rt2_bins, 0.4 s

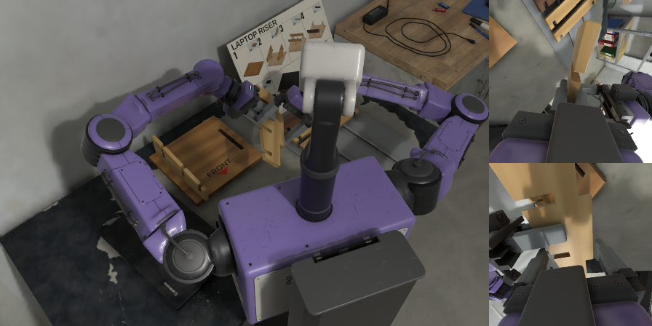R 420 -66 228, 10 69 -72, -26 -68 -69, 94. L 466 -61 225, -25 -68 -69, -23 -65 73, 16. Base. Camera -364 242 1113, 61 -17 -77, -31 -95 -4

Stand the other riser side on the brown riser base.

0 145 83 113 107 146 99 137 152 140 128 160 128 155 255 128 128 128
